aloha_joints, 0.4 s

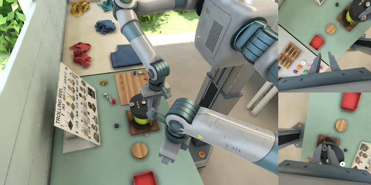R joints 92 -7 -111 103 -93 69 16, 418 157 174, 0 0 -100, 100 8 0, 24. L joints 109 76 -117 124 89 -81 8, 453 431 265, 0 0 -100, -63 -77 0, 31. Torso joints 863. Base. Camera 626 639 874, -18 -65 -74, -97 23 3
[1.903, 1.328, -2.038, 2.168, 1.552, -1.409, 0.136, 0.24, 1.607, -0.129, -1.932, 1.791, -1.624, 1.201, 0.272, 0.19, 0.863, 0.000, 0.000, 0.000]

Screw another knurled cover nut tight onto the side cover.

[1.902, 1.327, -2.039, 2.169, 1.550, -1.407, 0.138, 0.24, 1.590, -0.120, -1.919, 1.791, -1.632, 1.220, 1.299, 0.14, 0.864, 0.000, 0.000, 0.000]
